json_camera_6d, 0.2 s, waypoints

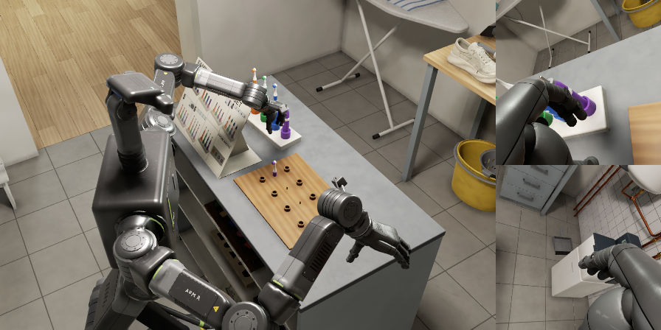R 298 215 1240, 3 74 68, 100 -5 1, 96, tips 15 -12 123, 21 106 124, 4 106 125, -13 107 122, -28 104 102. L 99 -141 1947, 3 73 68, -57 57 -59, 44, tips 15 -18 124, 24 -76 126, 7 -77 125, -10 -40 66, -21 -39 59. Base. Camera 1398, -3 -73 -68
{"right": {"position": [0.298, 0.215, 1.240], "rotation": [-0.044, -0.676, 0.736, 0.999, -0.051, 0.013], "gripper": 0.096, "thumb": [0.015, -0.012, 0.123], "index": [0.021, 0.106, 0.124], "middle": [0.004, 0.106, 0.125], "ring": [-0.013, 0.107, 0.122], "little": [-0.028, 0.104, 0.102]}, "left": {"position": [0.099, -0.141, 1.947], "rotation": [0.819, 0.378, -0.433, -0.574, 0.571, -0.587], "gripper": 0.044, "thumb": [0.015, -0.018, 0.124], "index": [0.024, -0.076, 0.126], "middle": [0.007, -0.077, 0.125], "ring": [-0.010, -0.040, 0.066], "little": [-0.021, -0.039, 0.059]}, "base": [0.000, 0.000, 0.000]}

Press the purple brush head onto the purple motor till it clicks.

{"right": {"position": [0.298, 0.215, 1.240], "rotation": [-0.044, -0.677, 0.735, 0.999, -0.051, 0.013], "gripper": 0.096, "thumb": [0.015, -0.012, 0.123], "index": [0.021, 0.106, 0.124], "middle": [0.004, 0.106, 0.125], "ring": [-0.013, 0.107, 0.122], "little": [-0.028, 0.104, 0.102]}, "left": {"position": [0.097, -0.092, 1.934], "rotation": [0.891, 0.295, -0.346, -0.454, 0.617, -0.643], "gripper": 0.043, "thumb": [0.015, -0.018, 0.124], "index": [0.024, -0.076, 0.125], "middle": [0.007, -0.077, 0.125], "ring": [-0.010, -0.040, 0.066], "little": [-0.021, -0.038, 0.059]}, "base": [0.000, 0.000, 0.000]}
